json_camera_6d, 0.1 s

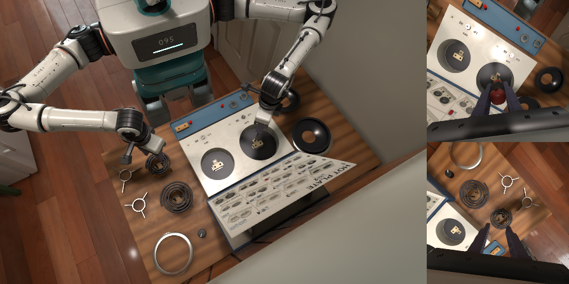R -212 46 887, 1 37 93, -91 -37 16, 45. L 178 -63 938, 3 38 93, 36 -87 34, 32. Base. Camera 1809, -1 -38 -93
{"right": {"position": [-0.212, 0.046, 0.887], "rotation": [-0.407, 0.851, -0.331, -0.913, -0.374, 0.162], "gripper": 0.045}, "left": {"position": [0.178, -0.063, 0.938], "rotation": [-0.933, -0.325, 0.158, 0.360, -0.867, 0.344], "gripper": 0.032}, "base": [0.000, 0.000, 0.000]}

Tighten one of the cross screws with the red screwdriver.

{"right": {"position": [-0.212, 0.045, 0.887], "rotation": [-0.407, 0.851, -0.331, -0.913, -0.374, 0.162], "gripper": 0.045}, "left": {"position": [0.179, -0.062, 0.941], "rotation": [-0.981, -0.170, 0.093, 0.193, -0.909, 0.369], "gripper": 0.023}, "base": [0.000, 0.000, 0.000]}
